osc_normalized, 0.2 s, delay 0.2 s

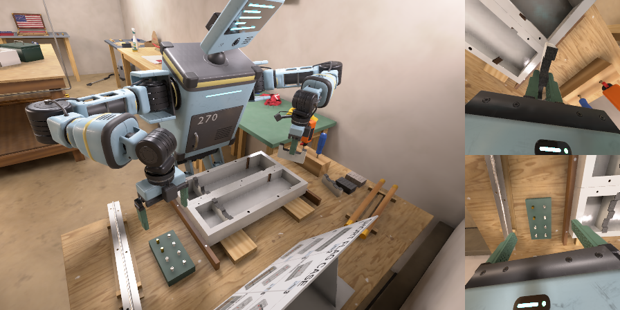R 436 -381 158, 1 0 -100, -17 99 0, 110. L 399 176 166, 1 -1 -100, -48 88 -1, 14. Base. Camera 887 -519 643, -66 52 -54, 59 81 6

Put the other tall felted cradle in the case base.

[0.000, 0.000, 0.000, 0.000, 0.000, 0.000, -1.00, -0.184, -0.180, 0.005, -0.011, -0.004, -0.223, 0.99, 0.000, 0.000, 0.000]
